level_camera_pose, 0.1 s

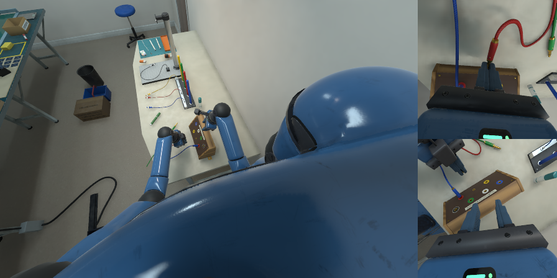R -23 694 430, -35 91 23, 6 -22 97, 36. L -160 822 388, 25 93 25, -34 -16 93, 5. Camera 1685, 0 90 44, 100 0 0
R494673357465591523506478597036 L460706347525593525466484593005

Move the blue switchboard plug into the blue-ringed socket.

R489680348462591516495481598036 L457705345520593532475474593000
